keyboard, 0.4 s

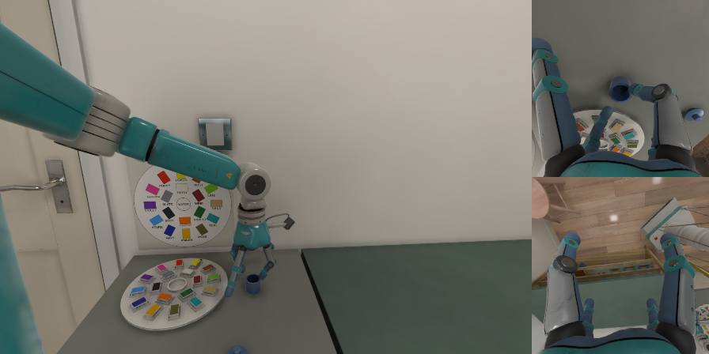R 513 -5 -247, 0 100 0, -66 0 75, 126, tips 0 -73 123, 72 0 123, 0 72 123, -72 0 123. L -31 349 487, -1 100 0, 88 0 -47, 37, tips 0 25 123, 96 0 109, 0 -25 123, -90 0 113. Base. Head 49 15. Camera 399, 0 25 97, 100 0 0

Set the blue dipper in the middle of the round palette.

L> d1 f1
